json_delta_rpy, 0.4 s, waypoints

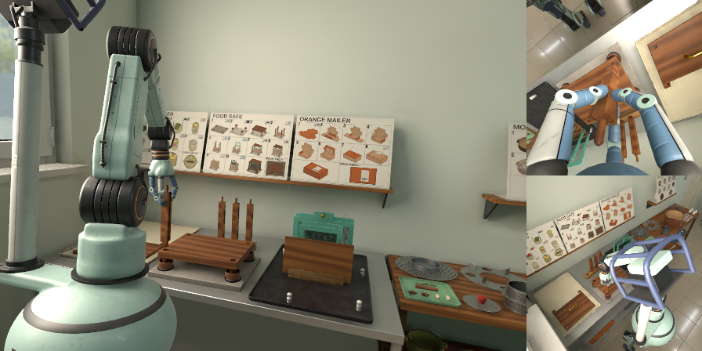R 353 106 271, 0 -4 -100, 88 48 -2, 14, tips 0 -19 145, 3 1 144, -20 12 146. Base. Camera -630 -510 533, 96 24 -14, 25 -97 5

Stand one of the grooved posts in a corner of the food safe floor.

{"arm": {"position": {"x": -0.5, "y": 1.9, "z": -8.0}, "rotation": {"roll": -1.6, "pitch": 0.0, "yaw": -1.5}, "grip": 0.00, "thumb": {"thumb_x": 0.0, "thumb_y": 15.7, "thumb_z": -7.9}, "index": {"index_x": -12.0, "index_y": -5.0, "index_z": -8.0}, "middle": {"middle_x": 19.2, "middle_y": -15.7, "middle_z": -12.0}}, "base": {"forward": 0.2, "left": -0.5, "turn_left": 0.0}}
